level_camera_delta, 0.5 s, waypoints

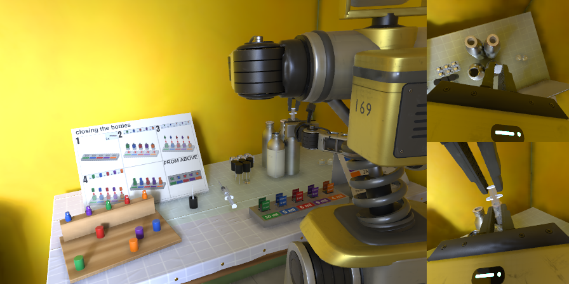R 289 329 1201, -5 -1 100, 100 0 5, 15. L 289 275 1205, 6 87 50, 99 0 -12, 16. Base. Camera 1293, -1 31 95, 100 4 0

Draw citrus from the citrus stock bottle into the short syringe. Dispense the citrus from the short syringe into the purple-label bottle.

R500506499498500500485 L500490500500500500493 B500500500
